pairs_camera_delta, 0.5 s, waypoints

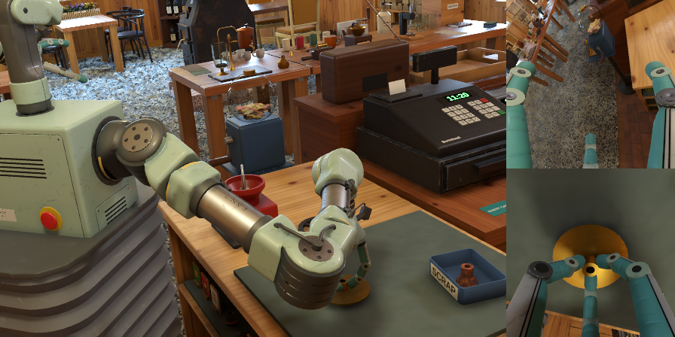R 181 226 1215, 10 93 36, 31 32 -90, 17, tips 0 -17 147, 14 8 147, -14 8 147. L -482 -245 1542, 60 17 78, 73 29 -62, 142, tips 0 82 147, 71 -41 147, -71 -41 147. Base. Camera 1590, -10 -93 -36

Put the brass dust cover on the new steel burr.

R: position x=-3 y=-28 z=-11 rotation rx=+0.2 ry=+0.2 rz=-0.3 grip=-16 thumb thumb_x=+0 thumb_y=+13 thumb_z=-7 index index_x=-15 index_y=-9 index_z=-9 middle middle_x=+16 middle_y=-9 middle_z=-10 | L: position x=+0 y=+0 z=+0 | base forward=+0 left=+0 turn_left=+0.0
